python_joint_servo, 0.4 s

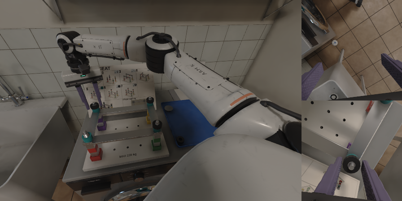R joints 104 19 -103 51 -74 91 -132, 607 -180 183, 0 1 -100, 28 96 0, 43. L joints 118 52 -90 107 -67 105 -93, 400 240 286, 0 0 -100, -48 88 0, 128. Torso joints 388. Base. Head -46 37. Camera 130 -62 521, 56 -57 -60, -72 -70 0
right.servo_j([1.807, 0.327, -1.796, 0.899, -1.298, 1.596, -2.302])
right.gripper.move(0.043)
left.servo_j([2.054, 0.912, -1.577, 1.870, -1.166, 1.834, -1.626])
left.gripper.move(0.128)
torso.move(0.388)
base.move(0.000, 0.000, 0.000)
head.move(-0.799, 0.648)

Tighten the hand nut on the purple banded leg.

right.servo_j([1.806, 0.326, -1.795, 0.897, -1.301, 1.597, -2.329])
right.gripper.move(0.003)
